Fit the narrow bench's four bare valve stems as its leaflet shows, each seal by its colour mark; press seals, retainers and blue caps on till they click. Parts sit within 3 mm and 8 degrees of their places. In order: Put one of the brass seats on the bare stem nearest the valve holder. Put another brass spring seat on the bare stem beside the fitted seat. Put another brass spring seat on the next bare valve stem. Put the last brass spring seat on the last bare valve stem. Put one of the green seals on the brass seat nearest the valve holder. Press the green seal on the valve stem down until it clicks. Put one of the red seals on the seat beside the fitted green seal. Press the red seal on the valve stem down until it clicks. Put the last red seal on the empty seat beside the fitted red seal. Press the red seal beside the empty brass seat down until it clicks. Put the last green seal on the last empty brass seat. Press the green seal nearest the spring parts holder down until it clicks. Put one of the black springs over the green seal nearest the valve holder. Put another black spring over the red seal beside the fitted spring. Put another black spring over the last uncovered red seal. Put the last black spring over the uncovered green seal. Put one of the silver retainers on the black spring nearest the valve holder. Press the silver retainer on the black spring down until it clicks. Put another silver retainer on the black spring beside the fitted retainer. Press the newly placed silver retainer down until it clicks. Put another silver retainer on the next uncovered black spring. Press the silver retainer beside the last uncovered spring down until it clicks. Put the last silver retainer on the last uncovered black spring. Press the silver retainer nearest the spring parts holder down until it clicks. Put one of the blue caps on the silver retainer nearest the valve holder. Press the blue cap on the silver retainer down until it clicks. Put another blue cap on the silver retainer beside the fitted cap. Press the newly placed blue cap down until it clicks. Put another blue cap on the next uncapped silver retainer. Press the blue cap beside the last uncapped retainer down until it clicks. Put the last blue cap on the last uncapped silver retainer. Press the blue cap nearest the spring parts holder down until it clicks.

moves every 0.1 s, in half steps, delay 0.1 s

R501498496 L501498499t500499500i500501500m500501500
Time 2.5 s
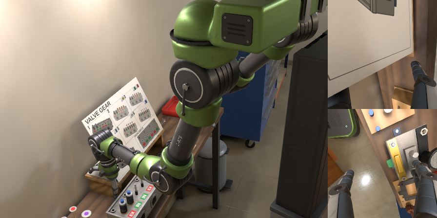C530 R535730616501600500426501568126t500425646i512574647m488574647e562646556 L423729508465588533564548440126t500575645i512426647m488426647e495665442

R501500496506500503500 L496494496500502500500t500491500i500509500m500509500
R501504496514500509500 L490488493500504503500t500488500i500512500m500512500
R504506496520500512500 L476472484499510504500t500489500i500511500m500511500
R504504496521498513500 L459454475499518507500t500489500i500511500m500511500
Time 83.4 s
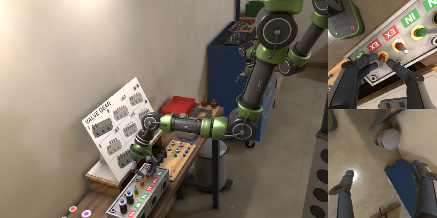C530 R613726699489596526433474569126t500425646i512574647m488574647e644661619 L466728517509600496408507462018t500518645i512483646m488484646e562669507

L492478485506500514500
L485478481506500517500
L481490482
L484506488
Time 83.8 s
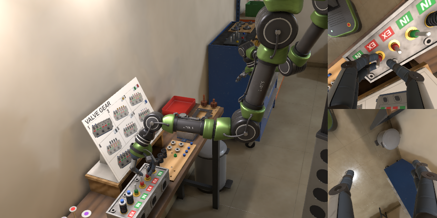C530 R613726699489596526433473569126t500425646i512574647m488574647e644661619 L464725515502600499407501462018t500518645i512483646m488483646e565670506

L490522493
L496528496501500501500
L497534497i500503500
L497538497i500505500
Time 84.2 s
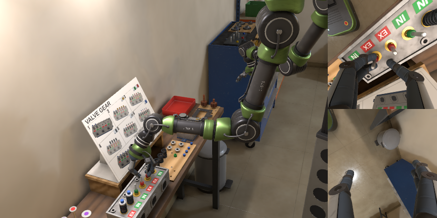C530 R614727699489596526433473569126t500425646i512574647m488574647e644661619 L463726514500600500407500462020t500518645i512479647m488482646e564669506

Li500506500
L496534496i500506501m500501501
Li500507501
hold
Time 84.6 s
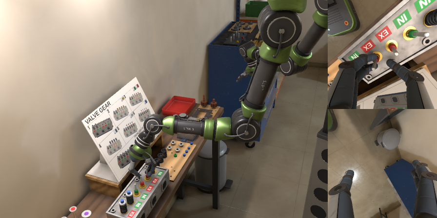C530 R614727699488596526433473569126t500425646i512574647m488574647e644661619 L463727515501600500407501463020t500518645i512480646m488483645e563669506

Li500508501m500501502
Li500509501
Lm500501502
Li500510501m500501502
Li500511501
L496526496m500501502
L496518496i500512500
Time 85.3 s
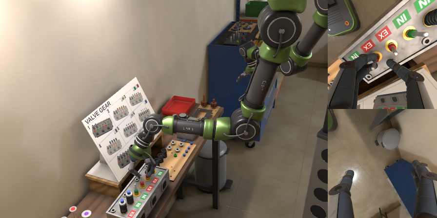C530 R614727699488596526433473569126t500425646i512574647m488574647e644661619 L463726514501600500407501463020t500518645i512479647m488483647e563669506

L500508497i500513500
L503496500i500513499
L507484501i500513498
L511470502i500513497
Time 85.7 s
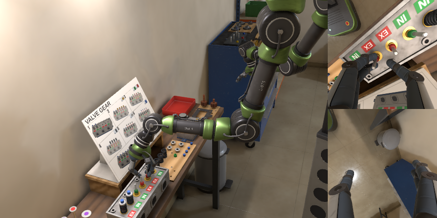C530 R613727699489596526433474569126t500425646i512574647m488574647e644661619 L463726515502600500407502462019t500518645i512481649m488484648e564670506

L513452507i500512496m500499499
L514442508i500508497
L516450512i500497499
L515462514i500493500
